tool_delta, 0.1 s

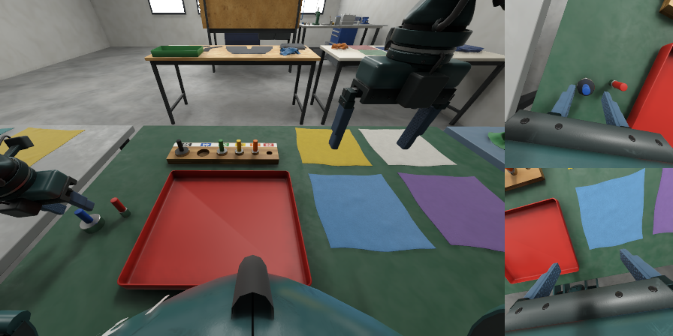R 201 172 253, 0 100 0, 100 0 0, 110. L -407 340 234, -4 96 27, 99 0 15, 50. Base. Head 0 43. Camera 430, 0 68 73, 100 0 0

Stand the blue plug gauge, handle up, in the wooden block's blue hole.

L500500503500500500497 B500500500
